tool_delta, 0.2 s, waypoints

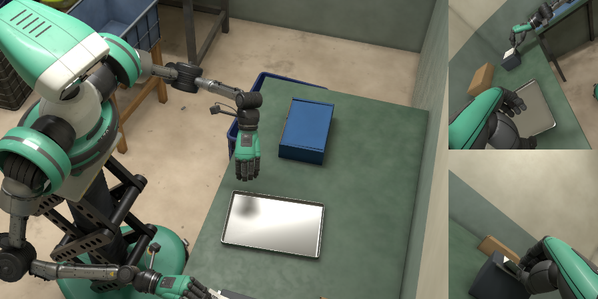R -86 1465 694, 73 63 -26, 59 -78 -19, 0, tips 15 43 123, 19 53 125, 3 51 124, -12 49 121, -28 51 109. L 18 1426 1112, 0 100 0, 8 0 100, 49, tips 15 -15 124, 21 -79 126, 4 -79 125, -12 -80 121, -27 -82 109. Base. Camera 2409, -2 77 64, 100 3 0

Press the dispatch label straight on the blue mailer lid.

R499514476t505529484i500482491m502490494r500495498l500500500 L501501499500500500501t500500500i500500500m500499500r500500500l500500500 B500500500
